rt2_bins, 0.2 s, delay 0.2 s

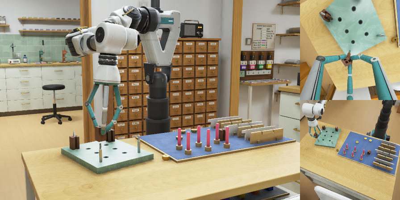R 547 -642 886, 0 -10 -99, 86 51 -5, 16, tips 0 -18 199, 7 4 196, -15 9 199. Base. Camera 1464 -1134 1145, -80 58 -16, 59 81 0

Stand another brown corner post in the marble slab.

0 128 128 119 128 128 128 253 128 128 128 128 128 128 128 128 128 128 128 128
